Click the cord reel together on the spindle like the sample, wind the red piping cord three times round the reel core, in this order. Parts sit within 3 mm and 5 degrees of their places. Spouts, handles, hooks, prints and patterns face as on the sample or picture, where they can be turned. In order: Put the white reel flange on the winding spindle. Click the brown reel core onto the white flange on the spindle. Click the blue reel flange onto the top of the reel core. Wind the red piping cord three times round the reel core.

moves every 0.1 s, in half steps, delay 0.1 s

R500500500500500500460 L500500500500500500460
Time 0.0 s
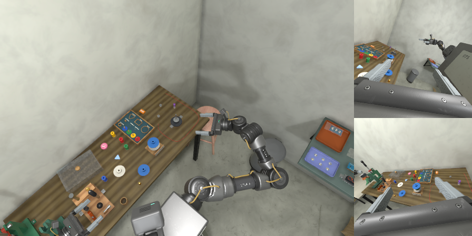C558 R520752400407529523527510596110e606756326 L397760294567507574573473437110e357798198

R489506499500500500460 L500510508499498503460
R472516498499500498460 L500528521497496503460
R453526498501498497460 L501548535494490506460
R437534499501496497466 L499566551489486512467
R424542499501496496500 L501580558486480515500
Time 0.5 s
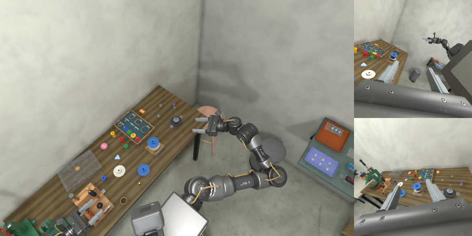C558 R513756399407530522526509596058e605757328 L397767299563512577577474441066e358800200

R415550497500496494500 L502592560483476518500
R408554495501496496500e479514559 L504602553479474521500
R405554492501496496500e474512565 L506602546480472523500
R405554490502496493500e472504570 L511604536480472523500
R407556489501496491500e469494575 L515604527480472523500
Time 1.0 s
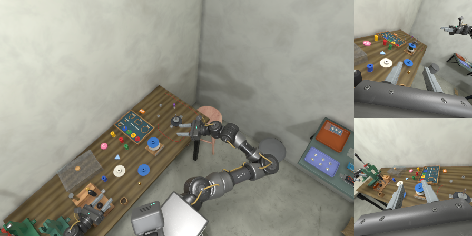C558 R490769398408534518522508597046e601760342 L398791313541534584591481463054e363806208

R408558487502494493500e462490579 L517604515479472521500e533530511
R407558485502494493500e455484583 L523610505479472521500e542536501
R409556484501494491500e448476588 L525604494481474521500e561546495
R410558482501494491500e437460593 L527594487485478517500e582556487
R410558480501494491500e425438601 L525578486487484512500
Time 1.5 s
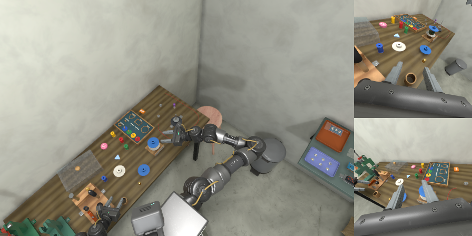C558 R466784395410541514517505598046e590756363 L404819315513554583599495488054e375817210

R411560476501496491500e405430605 L521562487492488509500
R410560474502494493500 L512538490495492506500
R412562473502494493500e379468590 L503518495e522510491
R411562471502494493500e377496574 Le504502499
R411564465500494492500e377516562
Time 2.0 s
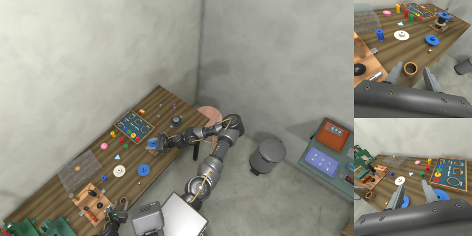C558 R443800389412547510512502599046e565742389 L407830313504559581600500495054e392826205

R413560464500494494500e373522550
R415560464502496493500
R417560461502496493500
R420558458500494494500
R421560456500494494500
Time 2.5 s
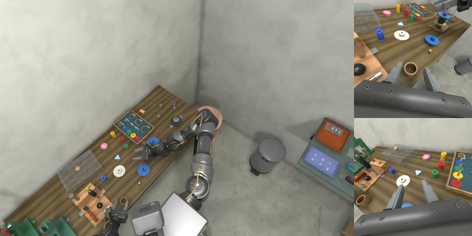C558 R420816379415552506508501600046e532748402 L407830313504559581600500496054e392826205

R423560455502496493500
R428556458503496495500e393534494
R435550460501496496500
R447542466
R458534473
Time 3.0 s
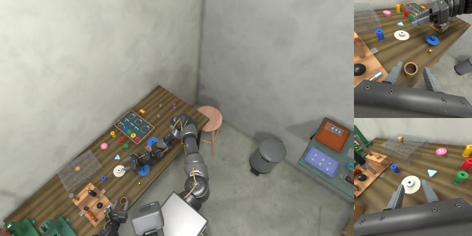C558 R401831368417556503504500600046e504757402 L407830313504559581600500496054e392826205

R474520483501500497500
hold
hold
hold
hold
R485516500 L500516506
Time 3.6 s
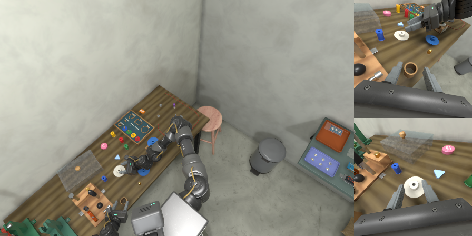C558 R397834365418557503503500600046e496761400 L407830313504559581600500496054e392826205

R469532501 L500530515
R466538500 L499538517
R473534500500500500497 L497538516
R481530500 L498534515
R487524500 L500526513500500500497
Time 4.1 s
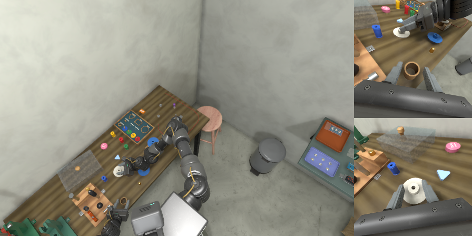C558 R391841366418557503503500600046e490766397 L407837316504559581600500495054e401830204

R494514500 L501522510500500500496
L500518508e527506500
R499500498500500500497 L499510504500500500497e521504500
Le508502500
R502500499500500500497 L500500500501500502497
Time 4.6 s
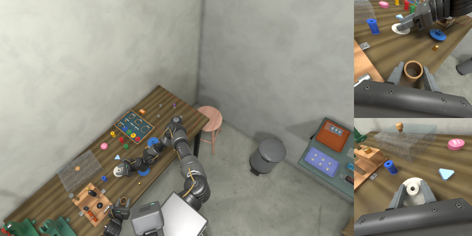C558 R389845366418557503503500600040e488768396 L407843319504559581600500495047e407831204

hold
R500500500500500500497 L500500500500500500497
hold
R500500500500500500497 L500500500500500500497
hold
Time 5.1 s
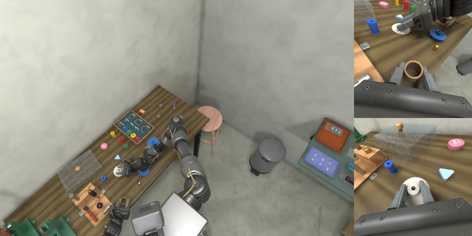C558 R389845366418557503503500600032e488768396 L407843319504559581600500495041e408831204

hold
R506484505 L500484500500498500500
R511468509e512472513 L500468500
R516450518e522458518 L499450503500498500500
R522438523e534450521 L497440503499496498500
R528422529500502500500e545440524 L492430509499494498500
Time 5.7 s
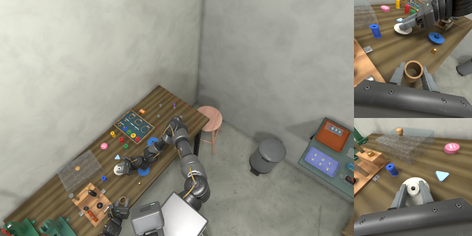C558 R391839367418557503503500600032e491763398 L407837319503559581600500496041e404831207

R534414535500504500500e553434523 L487430512500494500500
R544416547500506500500e567434521 L482428516500496500500e370426579
R556426558500508500500e580442515 L480430517498496501500e351394580
R565442568500510500500e591454509 L476434518498494501500e356372581
R571456572500510500500e597466503 L474434519497492499500e375360581
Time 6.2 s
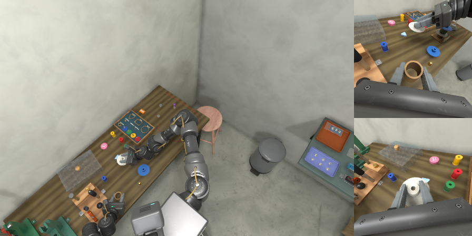C558 R401819378418557507508500600032e507747403 L404818322499558581600500501041e376815224

R576468577500510500500e600474498 L475434520497492499500e394354577
R577470579500510500500e600480492 L475434520e419354563
R577474579500512500500e598484486 L476436518500496500500e437360547
R576476577500512500500e593488481 L478440517499494498500e451370536
R577482579500512500500e587492477 L481450514e465392523
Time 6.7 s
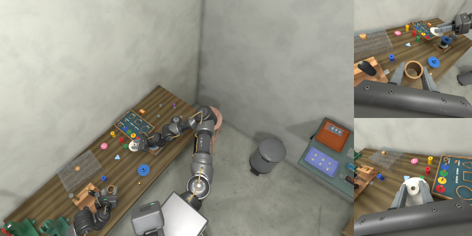C558 R421809398419557514517500598032e533741402 L397801327494559581600500507041e351780241

R578486580500512500500e582498474 L487462511e481420512
R580494580500514500500e575502472 L494480506e491456505
R578498580500514500500 L497492503500500500500
R578504580500512500500
R578506580500512500500
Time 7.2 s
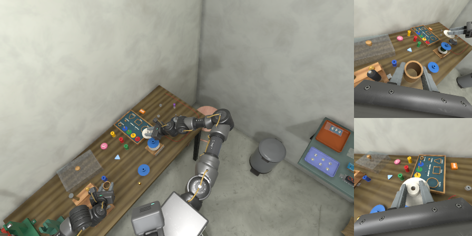C558 R442807419421557523529500596032e553740395 L394793330493559580600500509041e346762245

R580510580500512500500
R579514578500512500500
R577518579500512500500
R577518579500512500500
R575520577502510499500
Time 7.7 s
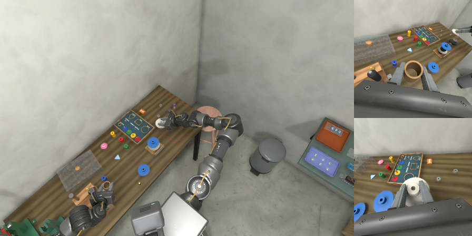C558 R463810440424557531538501592032e564742389 L394793330493559580600500509041e346762245

R573522573502510499500
R567522565500508500500
R555520556500506500500
R540514542500504500500
R530510530500504500500
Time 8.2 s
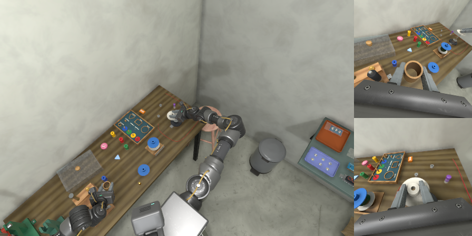C558 R481815457426557537545500589032e566743388 L394793330493559580600500509041e346762245

R516504516
hold
hold
hold
hold
R502508499500500500497
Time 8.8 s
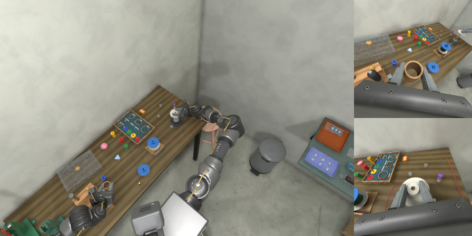C558 R485816462427557538546500589032e565744389 L394793330493559580600500509041e346762245

R504516499
R503520497
R501520497
R500528500
R500538500500500500497
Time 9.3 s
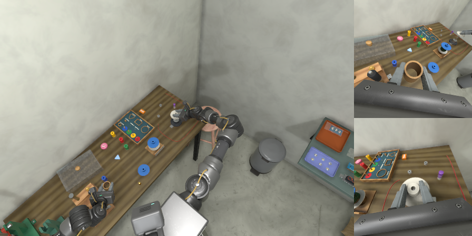C558 R485821461427557538546500589032e564745389 L394793330493559580600500509041e346762245

R500552500500500500497
R499560498
R499554498
R500540500500500500497
R500528500
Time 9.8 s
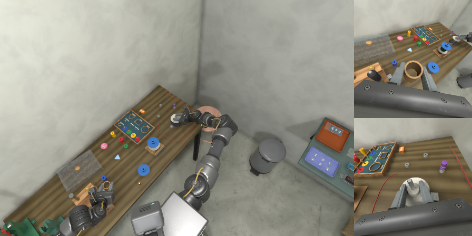C558 R485834461427557538546501589032e557750393 L394793330493559580600500509041e346762245

R499518498500500500514
hold
R500502500
hold
hold
hold
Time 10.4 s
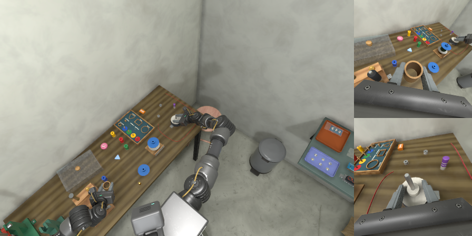C558 R485837461427557538546501589046e554752394 L394793330493559580600500509041e346762245

R514488491500500500491
R530474482
R543460470
R544454453500496500500
R528456428500492500500
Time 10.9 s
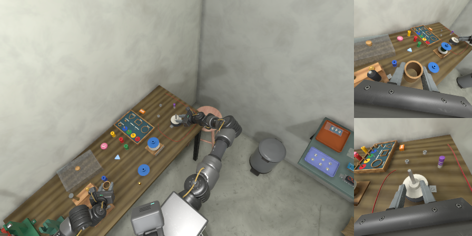C558 R492832457427557538546500589037e562748390 L394793330493559580600500509041e346762245

R507462408499490498500
R480474397499488498500 L499500498
R463484394500486500500
R454492395500484500500
R453492395499484498500
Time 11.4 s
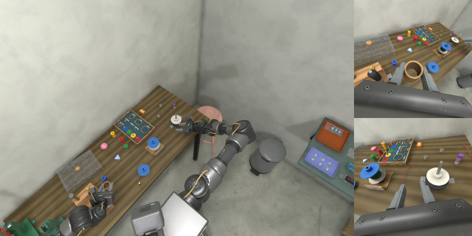C558 R489824432424557531537500593037e577743380 L394793330493559580600500509041e346762245

R450494394499484498500
R447496397500482500500e499504498
R441500399500482500500
R438502404497482499500
R435508407497484499500
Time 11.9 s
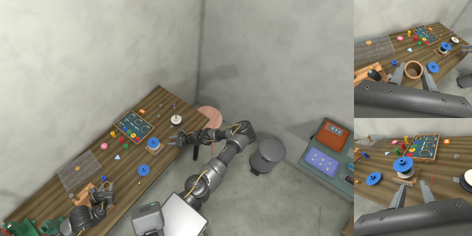C558 R475824405421558519523499597037e578743379 L394793330493559580600500509041e346762245

R431510408500484500500
R428512411500484500500
R426514416499484498500
R421516422499486498500
R420520425499486498500
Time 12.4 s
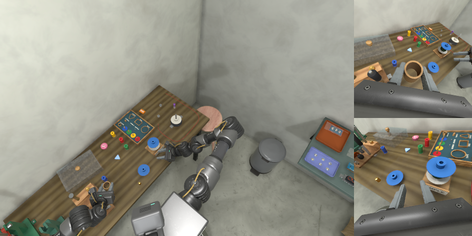C558 R456827382420559507509500600037e564748389 L394793330493559580600500509041e346762245

R426520431500488500500
R433518441500490500500e415534529
R446514454500494500500
R460510466500496500500
R479506481
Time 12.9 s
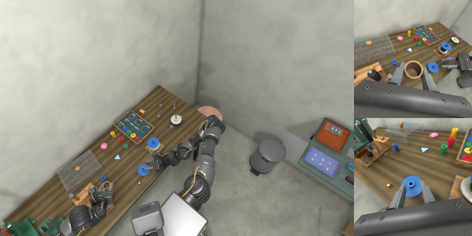C558 R438831367420560501500500600037e542757398 L394793330493559580600500509041e346762245

R494502494
hold
hold
hold
R487516500
R477532499
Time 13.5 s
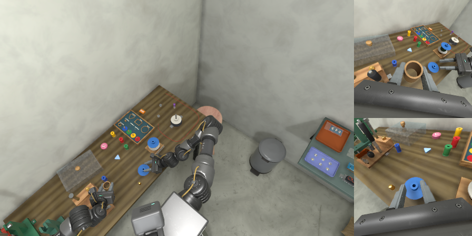C558 R437832366420560500500500600037e539759398 L394793330493559580600500509041e346762245

R475538500
R479534500500500500497
R485526500
R489520497500500500497
R494512500
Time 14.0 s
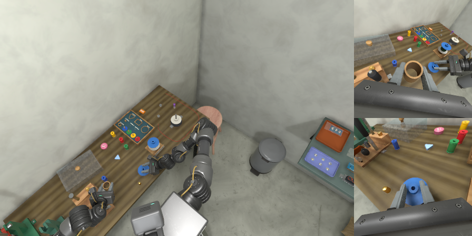C558 R431840366420560500500500600034e531765399 L394793330493559580600500509041e346762245

R497504499500500500497
R500500500
R500500500500500500497
hold
R500500500500500500497
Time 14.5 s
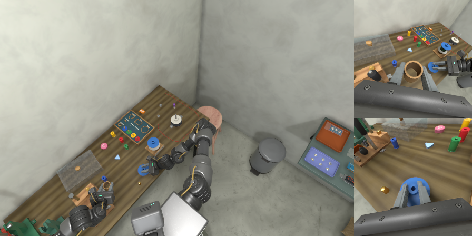C558 R431842366420560500500500600025e530766399 L394793330493559580600500509041e346762245

hold
R500500500500500500497
R500500500500500500497
R500488500500500500497
R500470500
R498446492500498500497e507464508
R496430480500494500500e503456510
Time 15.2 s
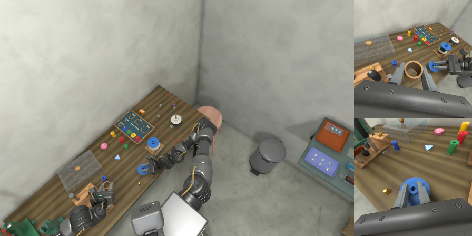C558 R430838366420560500500500600024e531765399 L394793330493559580600500509041e346762245

R489432457500488500500
R479446425500480500500
R469468401500476500500
R467486389500474500500
R467498387500472500500e408522500
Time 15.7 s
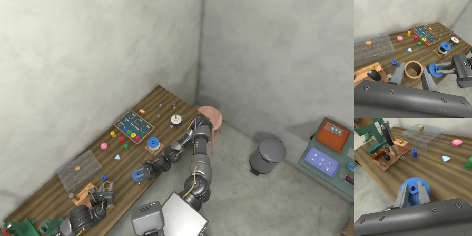C558 R425824349421560488485500599024e525759401 L394793330493559580600500509041e346762245

R469500388500472500500e400518496
R470500392500474500500
R473500401500478500500
R477500419500484500500
R484500436500488500500
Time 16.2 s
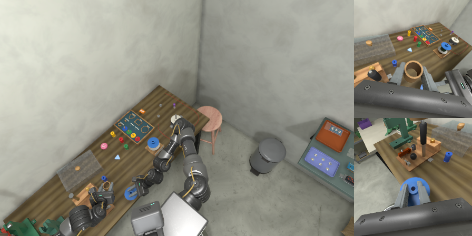C558 R417824321425560471463500593024e500765399 L394793330493559580600500509041e346762245

R489500459
R496500480498496501500
hold
R501498502500500500500
hold
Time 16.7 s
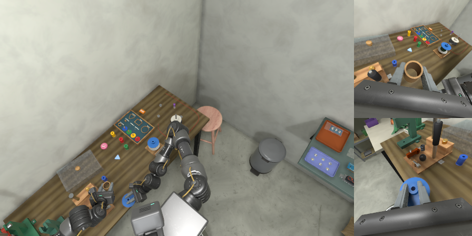C558 R416825314427559467459500591024e492768397 L394793330493559580600500509041e346762245

hold
hold
B500500496
B500500490
B500500483
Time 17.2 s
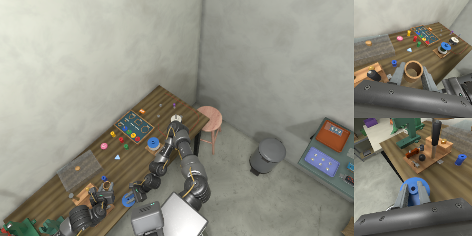C558 R416824314426560468460500592024e492768397 L395793330493559580600500508041e346762245

B500500476
R503500501 L503500501 B500500468
B500500462
B500500456
L501498502 B500500450
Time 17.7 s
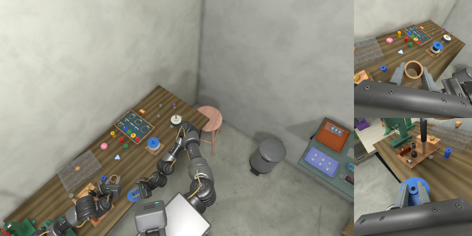C558 R424825322423560476471500596024e507768395 L405793340503559581600500497041e346762259

B500500444
B500500440
L502500499 B500500435
L502500499 B500500431
B500500426
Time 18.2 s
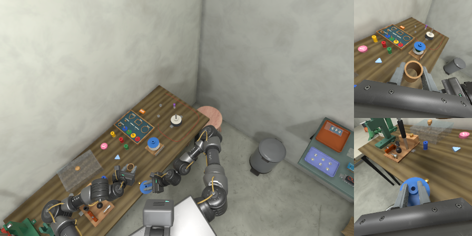C558 R442825334420560494493500600024e538768387 L428793356521559578597500475041e352762289

R502500499 B500500423
B500500420
L502500499 B500500419
B500500418
B500500416
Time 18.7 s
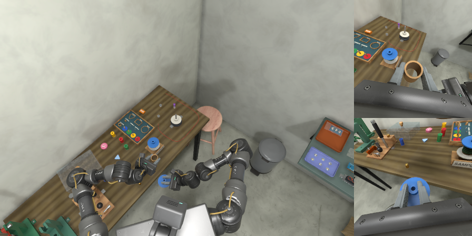C558 R470825343422560518523500597024e577768366 L463793369543559568585500447041e370762326

B500500416
B500500417
B500500418
B500500420
B500500422
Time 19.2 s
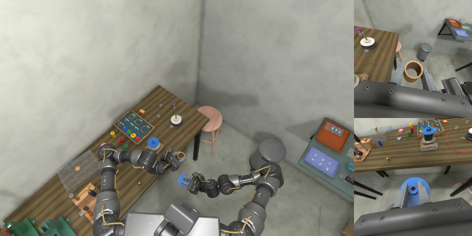C558 R501825343432560542552500585024e610768331 L502793370562559551564500423041e401762359

B500500425
B500500426
B500500432
B500500436
B500500441
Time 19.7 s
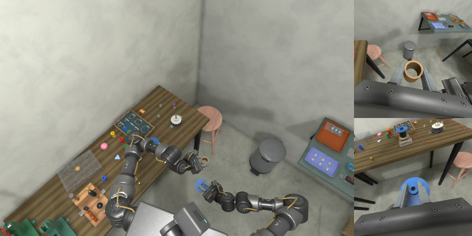C558 R527825335446560559574500568024e628768293 L535793361574559532540500409041e436762378

B500500446
B500500451
L498498501 B500500458
B500500464
B500500471
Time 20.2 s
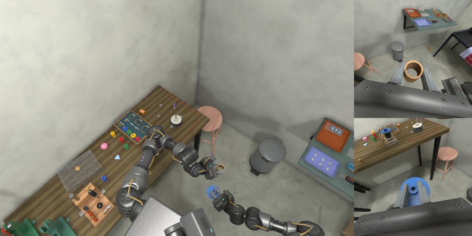C558 R542825326458560568585500553024e634768264 L555793349579559518523500403041e463762386

L496500501 B500500477
B500500484
R497500503 B500500492
B501500498
B506500500
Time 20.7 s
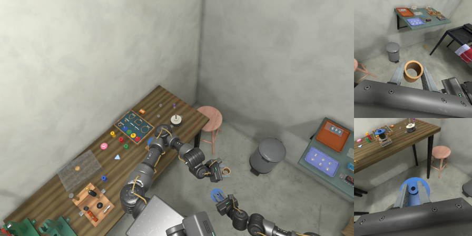C558 R547825323462560571588500547024e635768253 L561793345580559513516500401041e473762387

R500498500 B513500500
R503500501 B520500500
B527500500
B534500500
B540500500
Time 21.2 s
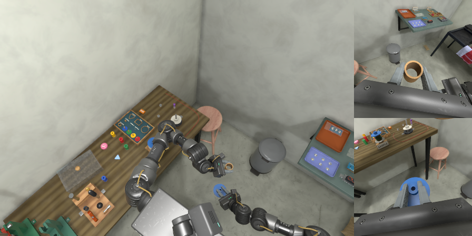C558 R553824331462560571588500547024e640768259 L567793353580559513516500401041e478762394

B546500500
B551500500
B556500500
B560500500
B564500500
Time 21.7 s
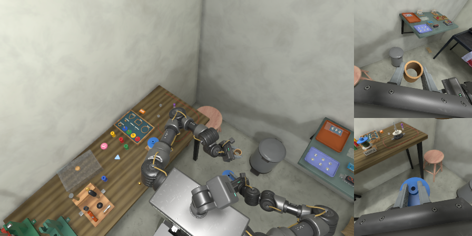C558 R569824353462560571588500547024e655768281 L583793375580559513516500401041e493762415

B567500500
B569500500
B570500500
B572500500
B573500500
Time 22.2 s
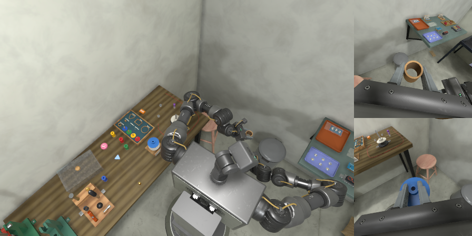C558 R591824384462560571588500547024e676768310 L605793406580559513516500401041e514762445

B571500500
B570500500
B568500500
B565500500
B561500500
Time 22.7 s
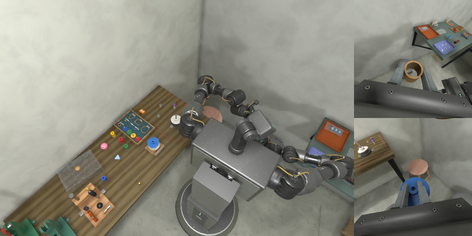C558 R613825415462560571588500547024e699768342 L627793437580559513516500401041e537762476

B558500500
B553500500
B548500500
B541500500
L497498497 B535500500
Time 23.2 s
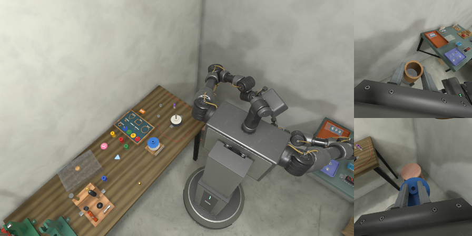C558 R630825439462560571588500547024e717768367 L645793461580559513516500401041e555762501

B529500500
B523500500
B515500500
B508500500
B502500502
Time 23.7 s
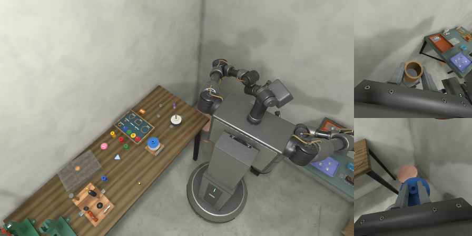C558 R638825449462560571588500547024e725768379 L652794472580559513516500401041e563762513

B500500507
B499500514
B500500522
B500500530
R499500503 L499500503 B500500538
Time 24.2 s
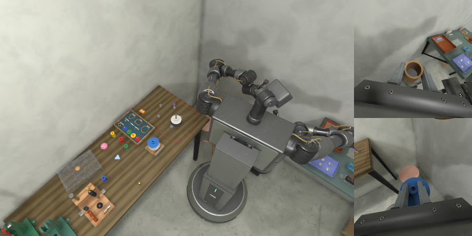C558 R634824452459560569586500551024e725768385 L647793475579559517521500402041e558762513

B500500544
L496498499 B500500550
R498500501 B500500556
R498500501 B500500562
B500500566
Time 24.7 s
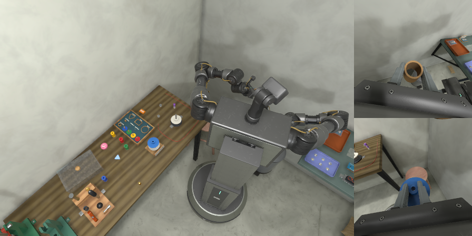C558 R618825461447560560575500567024e721768411 L626793486574559531539500408041e534762507

L498500501 B500500570
B500500574
L497500499500498500500 B500500579
B500500581
R498500501 B500500582
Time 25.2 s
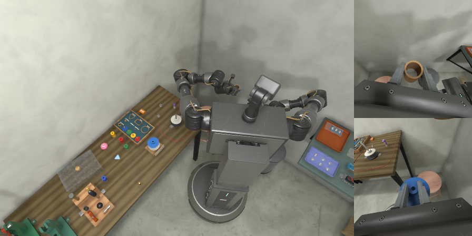C558 R592825469432560543553500585024e705768448 L593793496562559551563500423041e499762491

B500500583
B500500584
L500498500 B500500583
B500500583
B500500580
